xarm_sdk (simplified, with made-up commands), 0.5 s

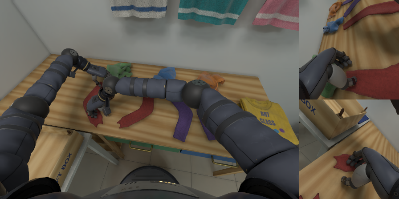R 421 249 805, 0 0 -100, -10 99 0, 40, tips 15 19 125, 21 74 125, 4 75 125, -12 75 122, -27 77 109. L 629 275 805, -1 -1 -100, -10 99 -1, 40, tips 15 -20 124, 21 -74 125, 4 -75 125, -12 -75 122, -27 -77 109. Base. Head 0 54. Camera 123 0 1357, 58 0 -81, 0 -100 0
right.set_servo_cartesian([421.3, 248.5, 805.1, 180.0, -0.3, -174.2])
right.set_gripper_position(357)
right.move_thumb(14.9, 19.1, 124.5)
right.move_index(20.9, 74.0, 125.2)
right.move_middle(4.1, 74.8, 125.3)
right.move_ring(-12.4, 75.4, 121.8)
right.move_little(-27.5, 77.4, 108.8)
left.set_servo_cartesian([628.9, 274.9, 805.2, -179.6, -0.4, -174.1])
left.set_gripper_position(351)
left.move_thumb(15.2, -19.6, 124.0)
left.move_index(20.9, -74.0, 125.2)
left.move_middle(4.1, -74.7, 125.4)
left.move_ring(-12.4, -75.2, 121.7)
left.move_little(-27.3, -77.0, 108.8)
base.move(0.0, 0.0, 0.0)
head.move(0.1, 54.4)

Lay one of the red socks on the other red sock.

right.set_servo_cartesian([420.6, 248.9, 801.4, 180.0, -0.3, -174.2])
right.set_gripper_position(359)
right.move_thumb(15.2, 18.6, 124.3)
right.move_index(20.9, 73.9, 125.3)
right.move_middle(4.1, 74.2, 124.8)
right.move_ring(-12.4, 75.2, 121.7)
right.move_little(-27.4, 77.2, 108.8)
left.set_servo_cartesian([628.4, 274.4, 798.1, -179.6, -0.4, -174.1])
left.move_thumb(14.7, -19.4, 124.1)
left.move_index(20.9, -73.9, 125.4)
left.move_middle(4.1, -74.1, 125.3)
left.move_ring(-12.5, -75.0, 121.7)
left.move_little(-27.4, -76.8, 108.8)
